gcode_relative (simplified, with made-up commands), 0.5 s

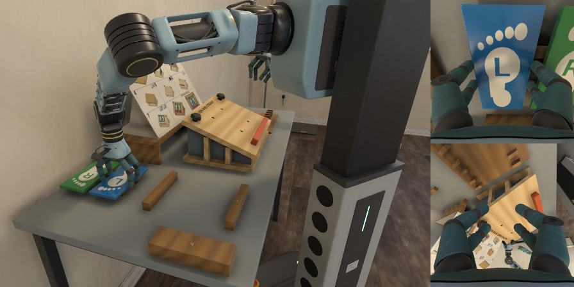R 524 -103 246, -11 41 -90, -96 -27 0, 40, tips 19 -28 131, 19 28 131, -19 28 131, -19 -28 131. L 285 558 35, 0 -1 -100, 70 72 0, 84, tips 19 50 131, 19 -50 132, -19 -50 131, -19 50 131. Base. Camera -518 616 499, 82 -40 -42, -44 -90 0

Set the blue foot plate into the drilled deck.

T1 G91 G1 X-0.4 Y-0.1 Z0.2 A0.0 B0.0 C0.0 S39.6
T2 G91 G1 X-33.9 Y-49.2 Z100.6 A0.9 B0.0 C-3.0 S69.1
T2 M100 (thumb) 0.0 6.7 -0.1
T2 M100 (index) 0.0 -9.1 2.0
T2 M100 (middle) 0.0 -9.1 2.0
T2 M100 (ring) 0.0 8.7 2.0
